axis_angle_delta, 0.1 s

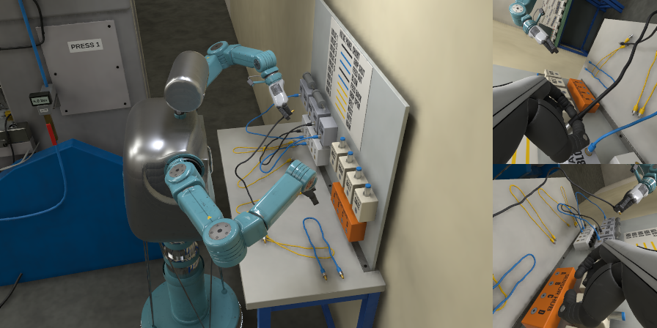R 453 -263 260, 47 0 -88, 0 100 0, 12, tips 17 28 107, 17 66 108, 6 43 74. L 456 136 308, 44 0 -90, 0 100 0, 1, tips 19 -35 107, 18 -57 108, 7 -45 63. Base. Camera 108 -1332 1245, 10 79 -61, 99 -14 -2

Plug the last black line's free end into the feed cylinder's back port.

right position: 0.0 0.0 0.0; rotation: -0.96 -0.23 -0.14 0.1; gripper: 1.2; thumb: 0.1 0.0 0.0; index: 0.0 0.0 0.0; middle: 0.0 0.0 0.0
left position: 0.2 4.8 -3.1; rotation: 0.73 0.66 0.16 0.4; gripper: 0.0; thumb: 0.0 -1.0 -0.5; index: 0.2 1.0 -0.6; middle: 0.0 0.0 -0.1
base: 0.0 0.0 0.0
